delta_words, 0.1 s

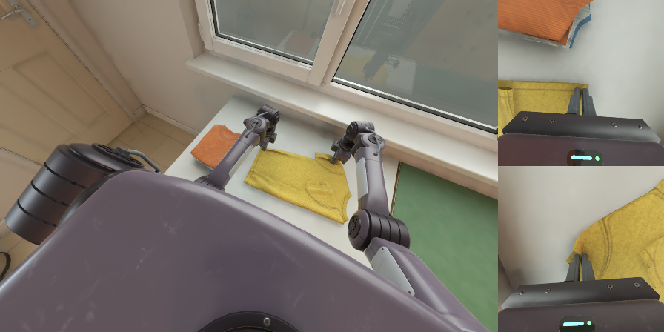R 388 666 380, 0 100 1, -44 1 -90, 4. L 72 667 453, 0 100 1, 44 -1 90, 4. Base. Camera 682, 0 88 47, 100 0 0

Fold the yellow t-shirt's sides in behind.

R left 1 up 9 near 2 tipaway 1 tipright 1 close 4 L left 1 up 1 near 1 tipaway 1 tipright 1 close 4 B500500500
